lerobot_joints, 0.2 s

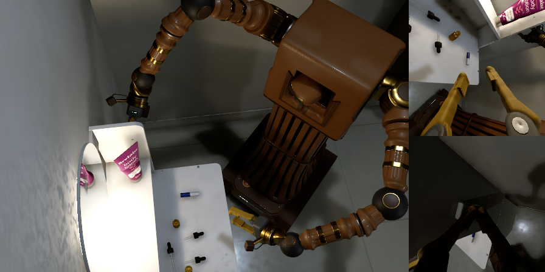R joints 137 23 -16 96 95 -25 -61, 596 -407 247, 71 18 -68, -52 -52 -68, 0. L joints 82 29 75 66 -17 -45 -14, 575 29 172, 4 -90 -44, -16 -44 88, 36. Torso joints 387. Camera 919 124 1475, -35 -24 -90, -61 80 2
{"right_j1.pos": 136.6, "right_j2.pos": 22.7, "right_j3.pos": -15.7, "right_j4.pos": 96.2, "right_j5.pos": 94.9, "right_j6.pos": -25.3, "right_j7.pos": -61.4, "right_grip.pos": 0, "left_j1.pos": 81.9, "left_j2.pos": 28.6, "left_j3.pos": 75.1, "left_j4.pos": 66.3, "left_j5.pos": -16.6, "left_j6.pos": -44.8, "left_j7.pos": -14.2, "left_grip.pos": 36, "t1.pos": 386.7}

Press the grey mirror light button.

{"right_j1.pos": 136.5, "right_j2.pos": 22.8, "right_j3.pos": -15.5, "right_j4.pos": 96.2, "right_j5.pos": 95.1, "right_j6.pos": -25.3, "right_j7.pos": -61.8, "right_grip.pos": 0, "left_j1.pos": 81.8, "left_j2.pos": 28.4, "left_j3.pos": 75.2, "left_j4.pos": 65.8, "left_j5.pos": -16.5, "left_j6.pos": -45.2, "left_j7.pos": -14.3, "left_grip.pos": 36, "t1.pos": 386.6}
